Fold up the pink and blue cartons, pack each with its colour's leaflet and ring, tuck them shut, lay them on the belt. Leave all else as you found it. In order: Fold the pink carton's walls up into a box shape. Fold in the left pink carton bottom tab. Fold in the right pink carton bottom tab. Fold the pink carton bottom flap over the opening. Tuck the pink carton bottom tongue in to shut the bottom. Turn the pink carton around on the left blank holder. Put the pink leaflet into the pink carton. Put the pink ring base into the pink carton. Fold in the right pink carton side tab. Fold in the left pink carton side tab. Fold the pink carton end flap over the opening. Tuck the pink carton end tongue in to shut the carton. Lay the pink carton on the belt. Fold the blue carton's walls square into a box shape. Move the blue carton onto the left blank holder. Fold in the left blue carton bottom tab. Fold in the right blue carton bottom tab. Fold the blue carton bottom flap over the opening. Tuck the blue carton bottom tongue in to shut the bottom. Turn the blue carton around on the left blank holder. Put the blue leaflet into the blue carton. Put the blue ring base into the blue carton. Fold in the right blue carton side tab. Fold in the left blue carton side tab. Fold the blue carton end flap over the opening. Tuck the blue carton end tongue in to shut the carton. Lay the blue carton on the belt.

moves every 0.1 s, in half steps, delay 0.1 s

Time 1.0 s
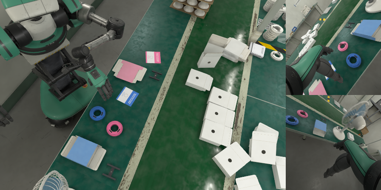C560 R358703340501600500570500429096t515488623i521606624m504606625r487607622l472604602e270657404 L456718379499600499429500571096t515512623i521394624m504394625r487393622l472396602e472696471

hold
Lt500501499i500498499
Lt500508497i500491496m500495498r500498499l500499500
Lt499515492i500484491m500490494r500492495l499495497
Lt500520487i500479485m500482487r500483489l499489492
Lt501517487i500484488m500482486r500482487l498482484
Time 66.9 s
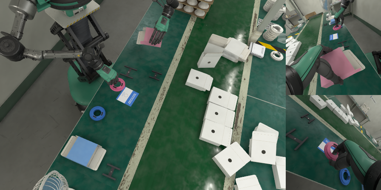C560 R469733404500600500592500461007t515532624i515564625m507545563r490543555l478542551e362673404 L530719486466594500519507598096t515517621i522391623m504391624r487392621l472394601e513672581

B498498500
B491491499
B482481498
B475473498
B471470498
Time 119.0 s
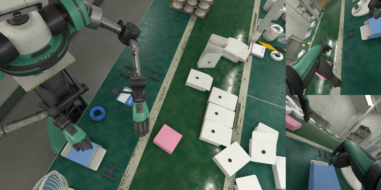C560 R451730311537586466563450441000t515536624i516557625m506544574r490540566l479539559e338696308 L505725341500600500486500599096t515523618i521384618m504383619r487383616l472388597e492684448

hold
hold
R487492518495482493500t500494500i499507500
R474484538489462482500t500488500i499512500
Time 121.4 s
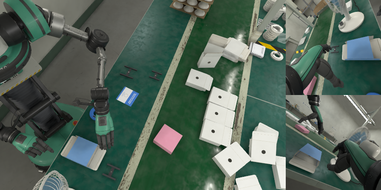C560 R404728305559577475570436470030t515516624i515577625m506544574r490540566l479539559e285686290 L464725324500600500486500599096t515523618i521384618m504383619r487383616l472388597e453684432

B485468501
R503500502 B489475501
B492482500
B496490500
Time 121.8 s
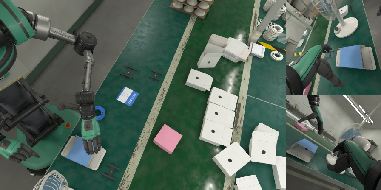C560 R391728300559577475570436470030t515516624i515577625m506544574r490540566l479539559e271686284 L451725319500600500486500599096t515523618i521384618m504383619r487383616l472388597e439684427

hold
hold
hold
hold
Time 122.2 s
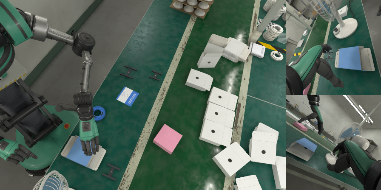C560 R390728299559577475571436470030t515516624i515577625m506544574r490540566l479539559e269686283 L450725319500600500486500599096t515523618i521384618m504383619r487383616l472388597e436684426

hold
hold
hold
hold
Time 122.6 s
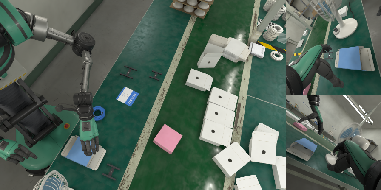C560 R390728299559577475571436470030t515516624i515577625m506544574r490540566l479539559e269686283 L450725319500600500486500599096t515523618i521384618m504383619r487383616l472388597e436684426

R522508538495500488500 L486518492497524501500
R544518577490500476500 L470538481496548503500
R556524600487500470500e559598566 L461550476495560502500
R557522599487500470500e565584569 L463548477495560502500
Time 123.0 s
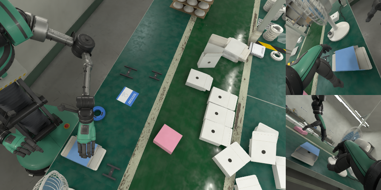C560 R396730309567569472564428473030t515516624i515577625m506544574r490540566l479539559e273694287 L446730316499600499507501600096t515523618i521384618m504383619r487383616l472388597e436685424

R554520595489500471500e567570568 L464546478495558502500
R549520587490498474500 L466540479495554502500
R531512559492498482500 L477528487496536500500
R514504528496500491500 L490512494498516499500
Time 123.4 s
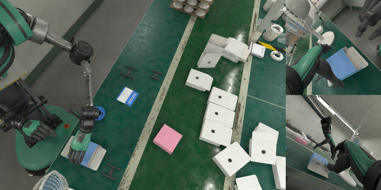C560 R407734327579552467548415480030t515516624i515577625m506544574r490540566l479539559e286709301 L439739312497600496544505589096t515523618i521384618m504383619r487383616l472388597e434688415

R505500507499500497500 L497502498500504500500
L498500499500502500500
hold
L502500501
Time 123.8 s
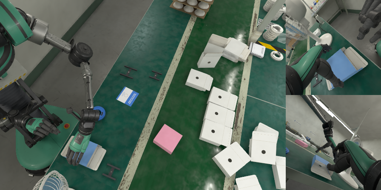C560 R409734329580550467546413481030t515516624i515577625m506544574r490540566l479539559e289711304 L438740311497600495548505587096t515523618i521384618m504383619r487383616l472388597e433689413

hold
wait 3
L503538499500496500500t500502498i500498499m500498498r500497498l500496497
L505570498500494500500
L503566499i500498499m500498499
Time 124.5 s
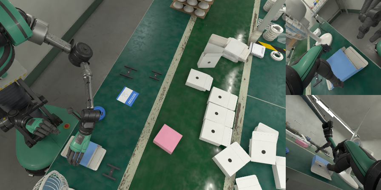C560 R409734329580550467546413481030t515516624i515577625m506544574r490540566l479539559e289711304 L439742311498600495547505588096t515523617i521384617m504383619r487383615l472387596e433690413

Rt500503500i500497500 L501532498t500499501i500502502m500502502r500504502l500503503
R508496498499500497500t500509500i500492500 Lt500491506i500508506m500508506r500510506l500509507
R516490495497500494500t500512500i500488500 Lt500488507i500512507m500512507r500512507l500511508
R525486493498500492500t500511500i500488500 Lt501493504i500504502m500502501r500506504l500505503
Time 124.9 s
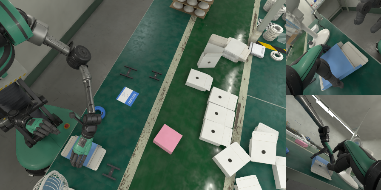C560 R409734328580550467546413481025t515519624i515574625m506544574r490540566l479539559e289711304 L439752311497600495546505589096t515523618i521384619m504384620r487385617l472388597e431693412

R525488493498500492500t500510500i500488500 L499500502t501498499i500507502m500497497l500501501
R525488491497500494500t500509500i500495500 L499500502t501495500m500497497
R525488493497500494500t500503500i501494500 L500492500i500506502
R523486492497500494500t500503500 L499468497502500501500t500490503i500508504m500506503r500506501l500505503
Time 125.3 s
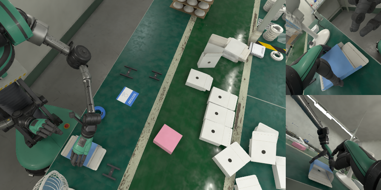C560 R414731327583545466541410483004t515533624i515561626m506544574r490540566l479539559e293712304 L439751311498600495546505589096t515520619i521388621m504387621r487391621l472393601e431692412

R522488494498500492500t500501499i500496499 L499444493503502499500t500491504i500509505
R521488496498500492500t501507498i501493497m500500498r500500498l500500499 L496436486504504500500t500491504
R516490495t500499500i500499500m500500501r501500500l500500501 L495442484t499490503i499512504r501503501
R512492495497500496500t500502500i500497500m500500499l500500499 L494460485t499489503i499507503r501504501
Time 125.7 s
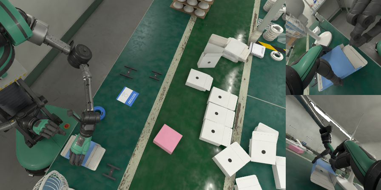C560 R419728326585539465536408485000t515536623i516555624m506544574r490540565l479539559e297712304 L439742310498600497547504588096t516517620i521391623m504391623r487394621l472398603e433690411

R508496498t500505499i501495499m500500497r500501498l500501498 L496478491502500501500m500502501
R504498500t501509497i502491496r500500497l501500497 Lt497495501i500503501m500505501r501504501
Rt500498501i499505501m500500502r500500501l500500501 L500496500
Rr500500502
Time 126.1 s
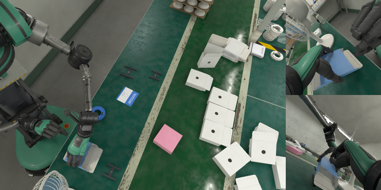C560 R421727325586538464535407486000t515540623i517551624m506544571r490541563l479539557e299712304 L438737308497600499547503588096t516512622i521397625m504390623r486391620l472398603e434688409

R500500500m500500502l500500502 Lt497497500
Rm500500501r500500501 Lm500504501r502505502
Lr502506502
Lt498496501i500501500m500504501l500501501
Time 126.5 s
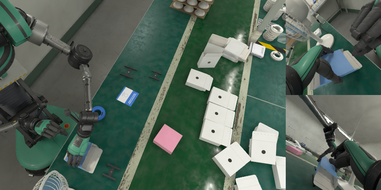C560 R421727325585538464535407486000t515536624i516557625m506544574r490540566l479539559e299712304 L438736308497600499547503588096t515512622i521400626m504391624r487390620l472398603e434688409

L500500500t502494502r500501500l500498499
Lt502506500i500494498m500500501r499498500
Lt502504500m500499501
hold
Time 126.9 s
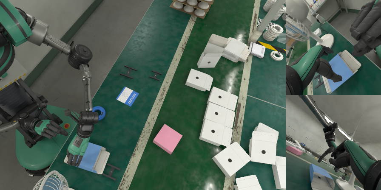C560 R421727325585538464535407486000t515536624i516557625m506543574r491540566l479539559e299712304 L438736308497600499547503588096t514508623i521399626m504395625r488395622l472397603e434688409

R497498501
hold
hold
R500500500
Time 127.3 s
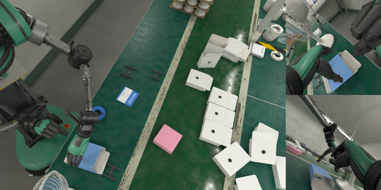C560 R421727325585538464535407486000t515536624i516557625m506543574r491540566l479539559e299712304 L438736308497600498547503588096t515512623i521394624m504394625r487394622l472396602e434688409

L512512500498494499500t500503499i500498499m500498499r500498499l500498499
L537538496497484498500t500508496i500492496m500492496r500492495l500493495
L546560496494480499500t500512494i500487492m500487492r500489493l500488491
L530564496496486500500t501516491i500486491m500488492r500487491l499486488
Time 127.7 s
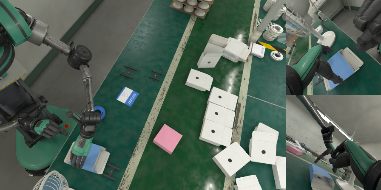C560 R421727325585538464535407486000t515536624i516557625m506543574r491540566l479539559e299712304 L443741307498600497541504591096t515517621i521390622m504389623r487389619l472392600e433689409

L507554499t499511493i500489492m500489492r500491494
L498534499r500493495l499495495
L500518500t499502498r500496497
L500506500
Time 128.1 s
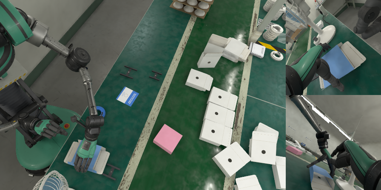C560 R421727325585538464535407486000t515536624i516557625m506543574r491540566l479539559e299712304 L445751307498600495537505593096t515530613i521377613m504376614r487377611l471381591e430692408

hold
Lt500498501i500503502m500503502r500502502l500503503
Lt500493505i500508506m500508506r500508506l500508507
Lt500488507i500512508m500512508r500512508l500512509
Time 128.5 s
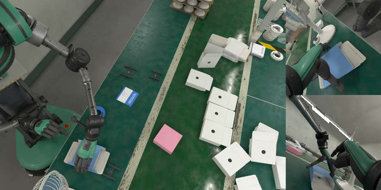C560 R421727325585538464535407486000t515536624i516557625m506543574r491540566l479539559e299712304 L445751307498600495537505593096t515529613i521378614m504377615r487377611l472383593e430692408

Li500512508m500512508r500512508l500511508
Li500509506m500511507r500511506l500505504
Lt500502499i500502500m500498498r500503502l500499500
Lt500502498i500502499
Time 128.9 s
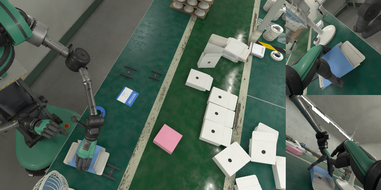C560 R421727325586538464535407486000t515536624i516557625m506543574r491540566l479539559e299712304 L445751306498600495537506593096t515522618i521387621m504388624r487391620l471394601e430692408

Lt500499499m500497496
Lt500490504i500506503m500506503r500501500l500503502
L500498500i500508504l500504503
L500496500i500509504m500506503
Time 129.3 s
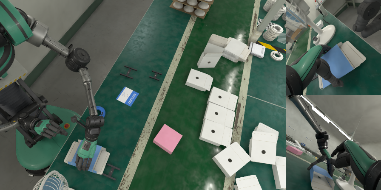C560 R421727325585538464535407486000t515536624i516557625m506543574r491540566l479539559e299712304 L445751307498600495537505593096t515519618i521388621m504388622r487390620l472394601e430692408

L500496500i500509504
L500492500i500509503
L495470502500506500500
L486444504500512500500
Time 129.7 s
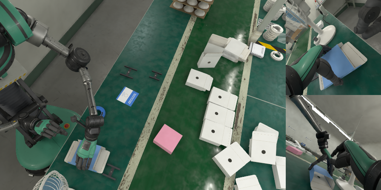C560 R421727325585538464535407486000t515536624i516557625m506543574r491540566l479539559e299712304 L445750307498600495538505593096t515517620i521389621m504390623r487391620l472397603e430692408

L475434504501514498500
R501500498 L467442506500514500500
L472462505500510500500
L485480503500506500500
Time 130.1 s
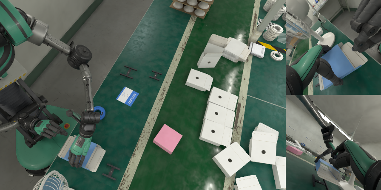C560 R421727325585538464535407486000t515536624i516557625m506543574r491540566l479539559e299712304 L440738308498600495546505588096t515517620i521389621m504391623r487391620l472397603e433690410

hold
hold
hold
B500501500
Lt499497500i499509503 B499503500
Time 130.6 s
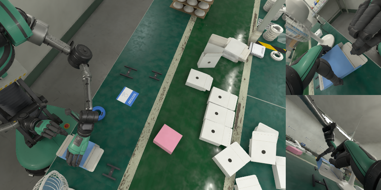C560 R421727325585538464535407486000t515536624i516557625m506543574r491540566l479539559e299712304 L438737308498600495548505588096t515517620i521389621m504391623r487391620l472397603e433689410

B497507500
B495512500
B493517500
R500498504 B492521500
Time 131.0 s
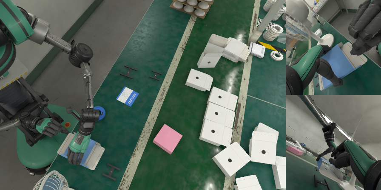C560 R422727328586538464535407486000t515536624i516557625m506543574r491540566l479539559e300712307 L440737311498600496548505588096t515517619i521390621m504391623r487391620l472397603e434689413

L501498503 B491525500
B489528500
B487532500
B486535500
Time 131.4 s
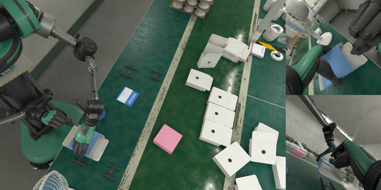C560 R426727338585538464535407486000t515536624i516557625m506543574r491540566l479539559e304712316 L444737321498600495548505588096t515517619i521390621m504391623r487391620l472397603e438689423

B485539500
B484542500
B483545500
B482547500
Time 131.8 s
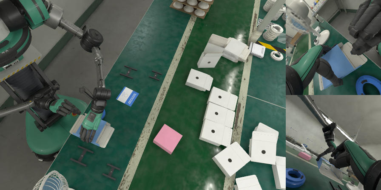C560 R433727355586538464535407486000t515536624i516557625m506543574r491540566l479539559e310712332 L450736338498600495548505588096t515517619i521390621m504391623r487391620l472397603e444689438

B481549500
B480550500
B480552500
B480553500
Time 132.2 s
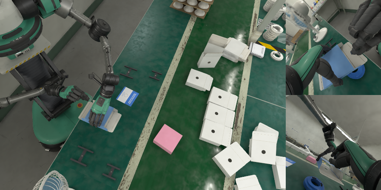C560 R441727375585538464535407486000t515536624i516557625m506543574r491540566l479539559e318712352 L458736358498600495548505588096t515517619i521390621m504391623r487391620l472397603e452689458

B479554500
B479554500
B479554500
B479553500
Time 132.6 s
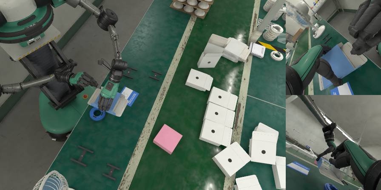C560 R450727397585538464535407486000t515536624i516557625m506543574r491540566l479539559e326712374 L467736380498600495548505588096t515517619i521390621m504391623r487391620l472397603e461689480

B479552501
B480551501
B481550500
B482549500
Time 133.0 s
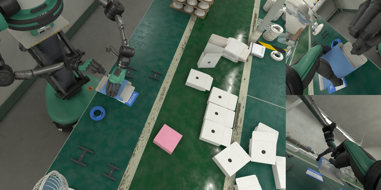C560 R458727419586538464535407486000t515536624i516557625m506543574r491540566l479539559e335712395 L475736402498600495548505588096t515517619i521390621m504391623r487391620l472397603e469689502

B482547500
B483544500
B484540500
B486537500
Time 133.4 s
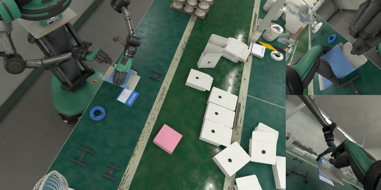C560 R466727437585538464535407486000t515536624i516557625m506543574r491540566l479539559e343712414 L483736420498600495548505588096t515517619i521390621m504391623r487391620l472397603e477689521

B487534500
B488531500
B489527500
Lt500498501i500509503m500502501 B491523500
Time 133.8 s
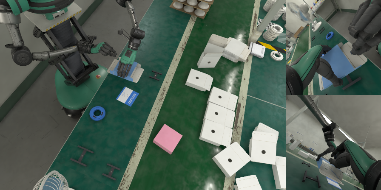C560 R471727451585538464535407486000t515536624i516557625m506543574r491540566l479539559e348712429 L488737434498600495548505588096t515517619i521390621m504391623r487391620l472397603e482689535

B493519500
B494515500
B496511500
B497506500
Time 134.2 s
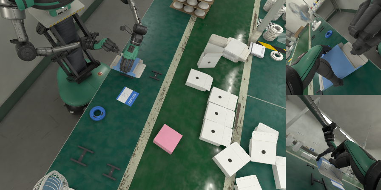C560 R474727458585538464535407486000t515536624i516557625m506543574r491540566l479539559e351712437 L491737441498600495548505588096t515518619i521390622m504392624r487391620l472397603e486689543

hold
hold
hold
hold
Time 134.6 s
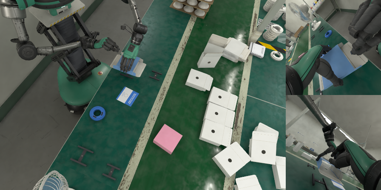C560 R474727459586538464535407486000t515536624i516557625m506543574r491540566l479539559e352712438 L491736442498600495548505588096t515518619i521390622m504392624r487391620l472397603e486689545

hold
R506506515495500488500t500498500i500502500 L502498501501500503500
R511514525491500479500t500495500i499506500 L500498500502500505500
R515518534490500474500t500495500 L503500499501500507500
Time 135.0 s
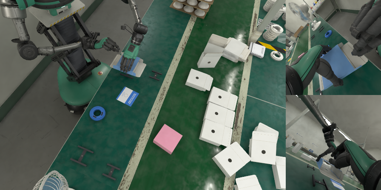C560 R475728461587533464530405488000t515535624i516558625m506544574r491540566l479539559e353712439 L491736442497600496547505588096t515518619i521390622m504392624r487391620l472397603e486689545

R516520532490500474500
R516536532494500483500 L502500501500500504500
R514554528
R512558516
